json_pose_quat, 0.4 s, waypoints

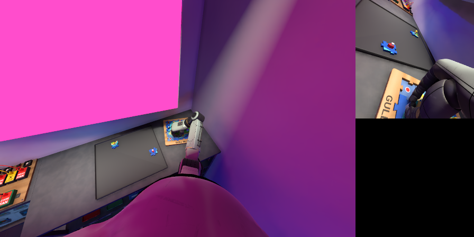R 621 100 41, 1 9 -100, -3 100 9, 3, tips 20 39 149, 22 69 151, 8 54 76, -13 51 67. Base. Head 9 50. Camera 106 11 868, 64 10 -76, 15 -99 0
{"arm": {"position": [0.621, 0.100, 0.041], "rotation": [0.004, -0.012, 0.999, 0.044], "gripper": 0.003, "thumb": [0.020, 0.039, 0.149], "index": [0.022, 0.069, 0.151], "middle": [0.008, 0.054, 0.076], "ring": [-0.013, 0.051, 0.067]}, "base": [0.000, 0.000, 0.000], "head": [0.150, 0.868]}

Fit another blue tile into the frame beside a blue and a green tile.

{"arm": {"position": [0.621, 0.100, 0.044], "gripper": 0.016, "thumb": [0.020, 0.029, 0.149], "index": [0.021, 0.080, 0.150], "middle": [0.008, 0.053, 0.079], "ring": [-0.013, 0.050, 0.072]}, "base": [0.000, 0.000, -0.001]}
